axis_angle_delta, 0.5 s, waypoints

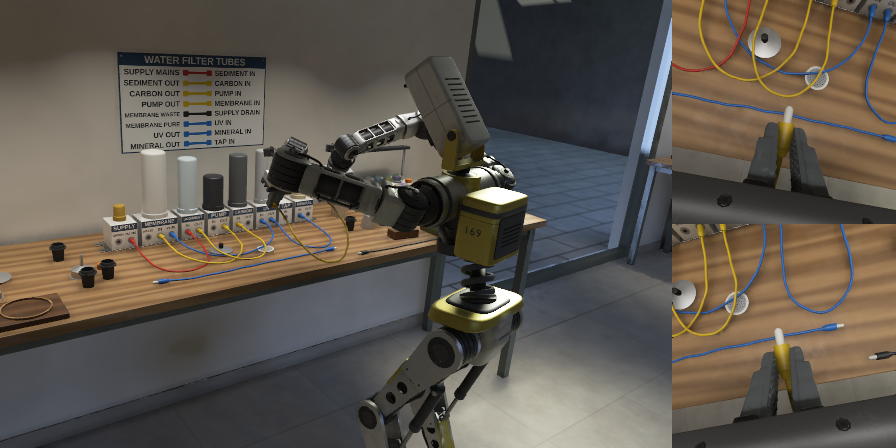R 497 43 221, 50 -8 -86, -17 -99 0, 13. L 532 221 223, 50 -9 -86, -17 -99 0, 13. Base. Camera -752 1352 727, 64 -70 -31, -72 -69 7

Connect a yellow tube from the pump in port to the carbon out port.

right position: 0.2 0.0 -0.1; rotation: 0.08 0.98 -0.16 0.2; gripper: 0.0
left position: 0.2 0.0 -0.2; rotation: 0.15 0.99 0.07 0.3; gripper: 0.0
base: 10.4 0.0 0.0
